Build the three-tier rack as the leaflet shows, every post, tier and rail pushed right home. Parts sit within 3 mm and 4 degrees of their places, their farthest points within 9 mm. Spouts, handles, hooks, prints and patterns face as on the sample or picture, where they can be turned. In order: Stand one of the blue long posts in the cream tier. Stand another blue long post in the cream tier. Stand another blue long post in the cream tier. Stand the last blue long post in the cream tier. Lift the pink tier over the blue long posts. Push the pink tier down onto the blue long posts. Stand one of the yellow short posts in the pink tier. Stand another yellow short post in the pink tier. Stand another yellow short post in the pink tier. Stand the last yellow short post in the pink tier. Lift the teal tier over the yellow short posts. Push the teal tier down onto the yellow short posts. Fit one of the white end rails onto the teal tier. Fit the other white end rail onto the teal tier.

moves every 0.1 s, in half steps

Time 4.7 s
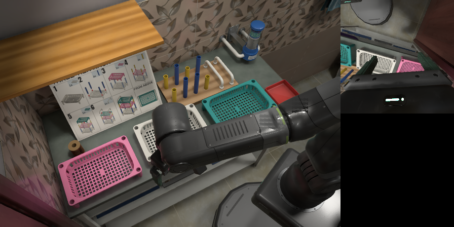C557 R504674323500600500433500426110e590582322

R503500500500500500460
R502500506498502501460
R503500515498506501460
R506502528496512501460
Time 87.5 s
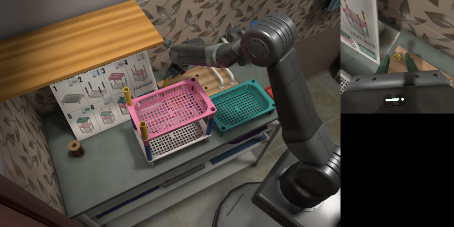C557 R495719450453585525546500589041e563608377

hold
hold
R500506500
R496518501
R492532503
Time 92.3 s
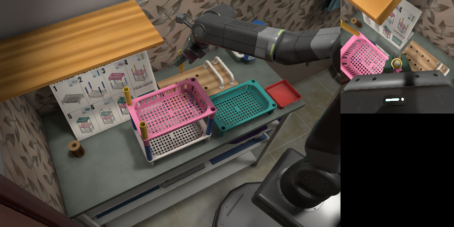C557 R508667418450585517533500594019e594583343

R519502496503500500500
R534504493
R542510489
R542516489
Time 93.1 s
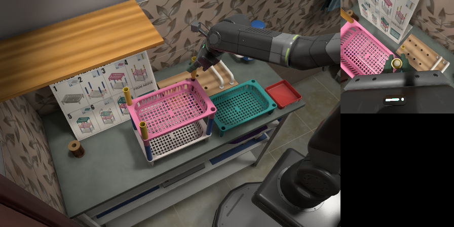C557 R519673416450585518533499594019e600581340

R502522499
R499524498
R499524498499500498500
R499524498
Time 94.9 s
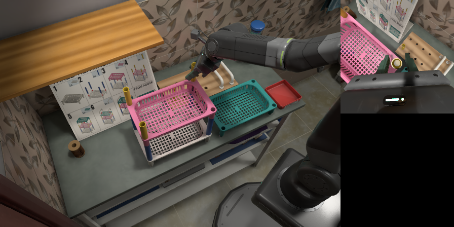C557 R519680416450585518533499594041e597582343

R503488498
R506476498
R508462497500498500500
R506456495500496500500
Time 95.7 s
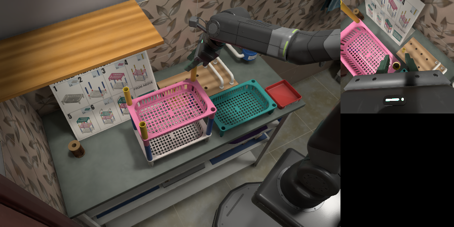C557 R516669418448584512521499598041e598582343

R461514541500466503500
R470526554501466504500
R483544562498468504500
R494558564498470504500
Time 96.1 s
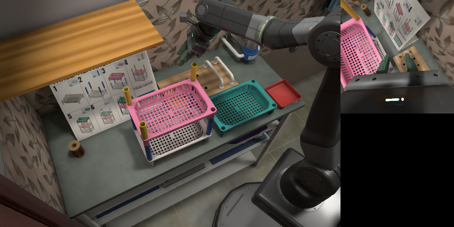C557 R509675429444583498497500600041e588588358

R494572549498470504500
R488578528497468507500
R487586509497466507500
R492590496499468506500
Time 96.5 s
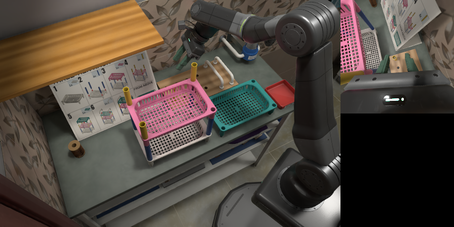C557 R507692437444581483473501596041e579598375

R497592482500470507500
R500590473500472507500
R498578474499480506500
R494564477500488503500
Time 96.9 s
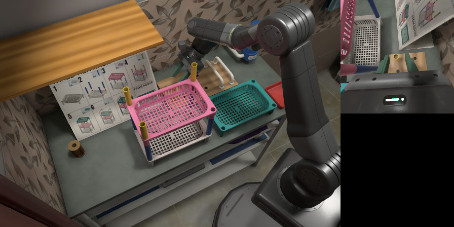C557 R506711433444578471454500589041e573606384

R494544485501492502500
R495528489
R498514494
hold
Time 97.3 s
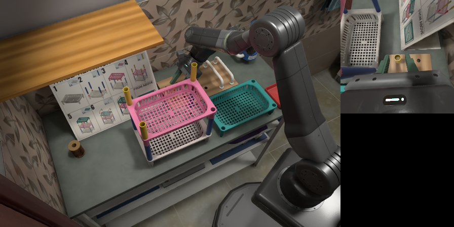C557 R505718430445578470451499587041e570610386

hold
hold
R499506498
R495516496
R491530494
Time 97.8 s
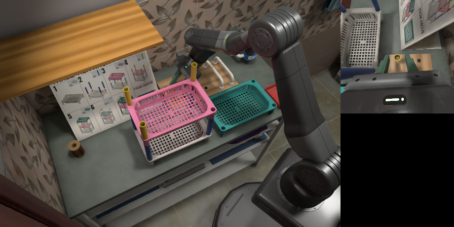C557 R504719430445578470451499587041e569611387

R490540493
R489546491
R489546491
R490534493
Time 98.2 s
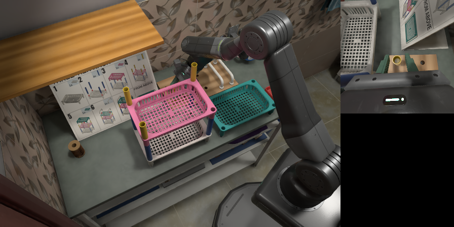C557 R502730429445578470451499587041e565616390

R494522495
R498508497500500500500
hold
hold
R502500499500500500460
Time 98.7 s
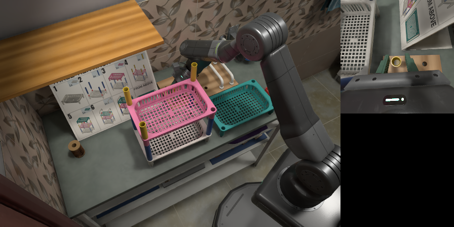C557 R501733428445578470451500587041e564617391

hold
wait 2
R500500497
hold
hold
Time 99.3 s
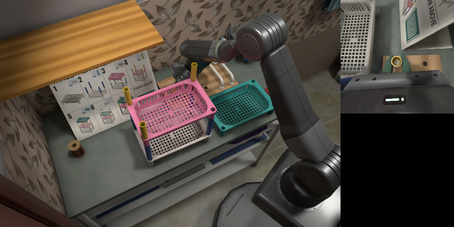C557 R501733428445578470451500587019e564618391

hold
R500488497
R500474497
R500452500
R498434504
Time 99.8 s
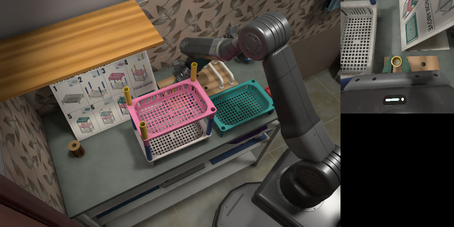C557 R500728428445578469451500587019e565615389

R495418514500496500500
R492406520498492501500
R497400520497492500500
R499396513497492500500
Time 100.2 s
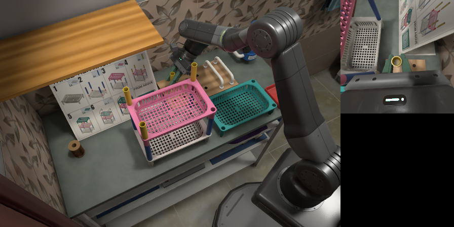C557 R499709432446577466448501585019e569609385

R503394500500492500500
R508396487500494500500
R512400469500494500500
R514406455500494500500
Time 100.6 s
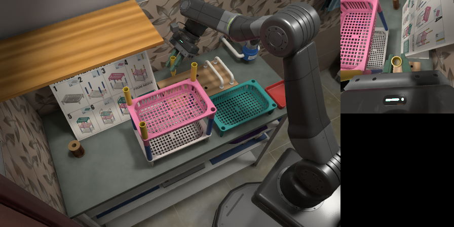C557 R500689431448578464444501583019e575601378

R518414440
R521422430501498502500
R528436420501496502500
R534450414
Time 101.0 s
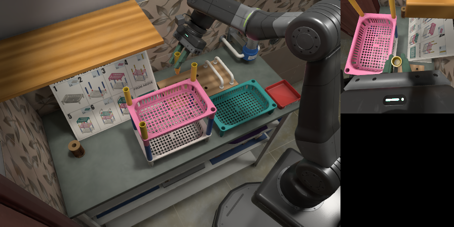C557 R505670416449578463442500581019e583591363

R544464414
R554474414499498498500
R563484417
R570492419
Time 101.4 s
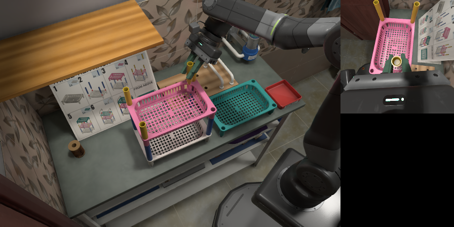C557 R516664397449578463441500581019e596583348

R572500423500498500500
R570510427
R561520441
R547526456
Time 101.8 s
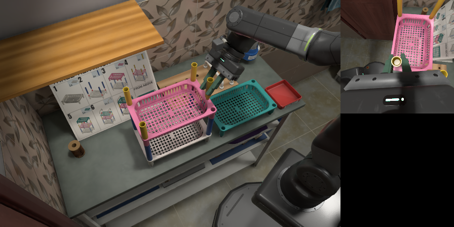C557 R531666382449577463440500580019e608580335

R527528473
R512526489
R503516498
hold
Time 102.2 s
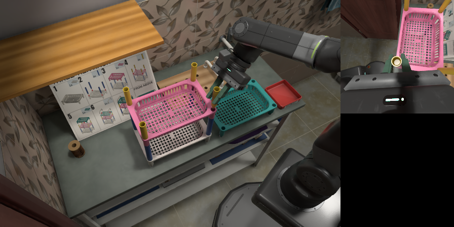C557 R535671379450578462440500580019e610579333

hold
hold
R500502497
R500508497
R502514499
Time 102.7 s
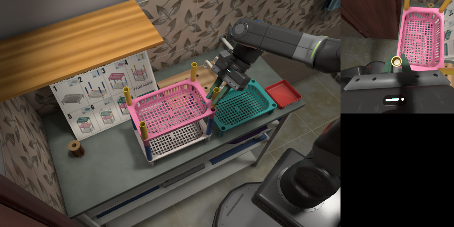C557 R535672378450578462440500580019e609579333

R500520500
R499522498
R498524497
R498524497
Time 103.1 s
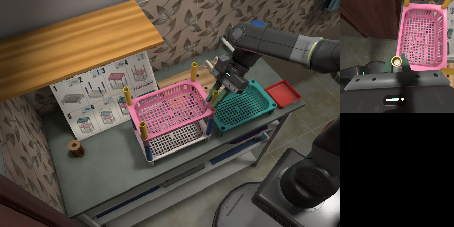C557 R535676378449578462440500580019e608580335

R498532497500500497500
R498536497
R498534497
R498526497
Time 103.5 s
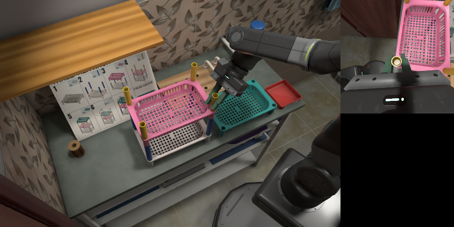C557 R534679378450578463440500580019e607580336

hold
hold
R499514498499498498517
R502502499500498500522
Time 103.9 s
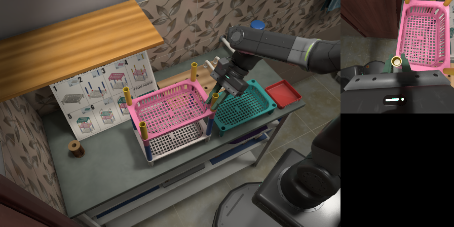C557 R535679379450578462440500580019e607580337

R502500499
hold
hold
R500496500
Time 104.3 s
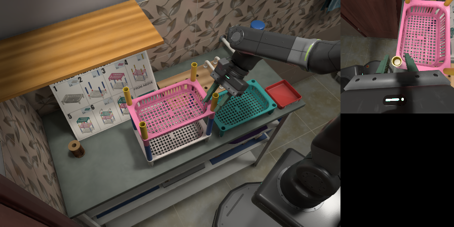C557 R535679378450578462439500580041e607580336

R503488500
R507476503
R511466509
R517466513502502499500
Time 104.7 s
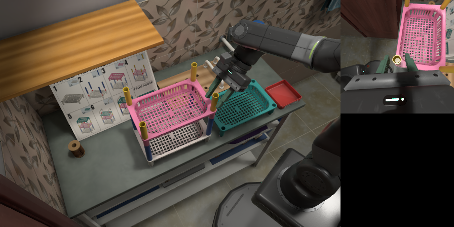C557 R536673380450578462440500580041e609580335

R530484520504504499500
R543510528506508501500
R557534535507510500500
R569552537512510499500
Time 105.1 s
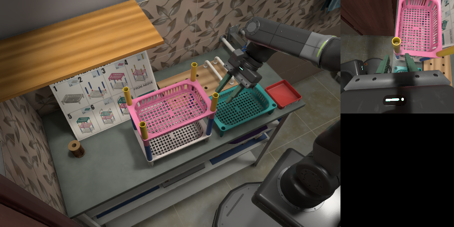C557 R547677386448580469444496583041e611579333

R575562532513512498500
R579568527512512496500
R579572524512510496500
R578574522509510496500
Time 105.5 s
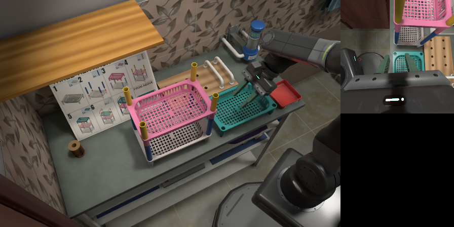C557 R564692392447582481451489587041e611580336

R573578519509508496500
R569582519509506499500
R562584517506506498500
R558584515506506498500
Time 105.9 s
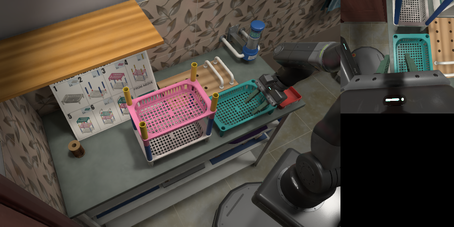C557 R578710397447584488456485588041e610582350

R544580510506504498500
R528570504
R511550502
R500532500500502497500
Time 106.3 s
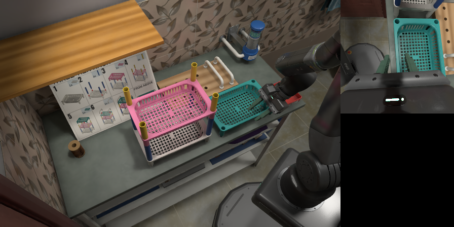C557 R583723398447584490457484589041e609587366

R499516498
hold
R499500498
hold
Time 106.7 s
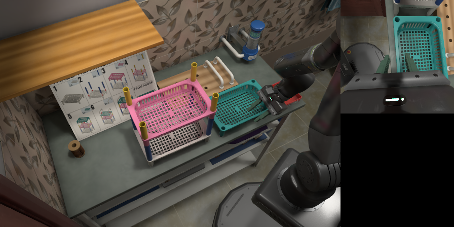C557 R583724398448585490457484589041e608588368

hold
hold
hold
R499500498
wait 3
R496510498
R493524500
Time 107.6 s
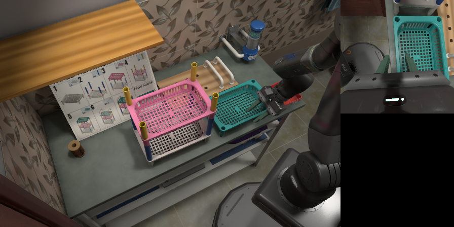C557 R582726398448585490457484589041e608588369

R488542501
R487552502
R486546501
R490530500
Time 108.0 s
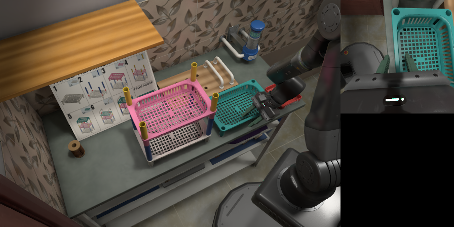C557 R579736398448585490457484589041e605594381

R496514498501500502500
hold
R500500497
R499500498500500500460
hold
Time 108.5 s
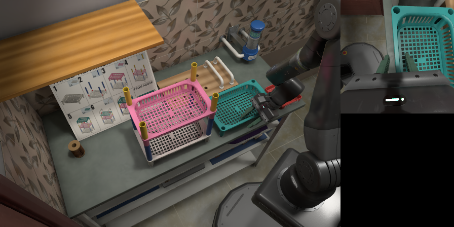C557 R579737398447584490457483589041e605596383

hold
hold
hold
hold
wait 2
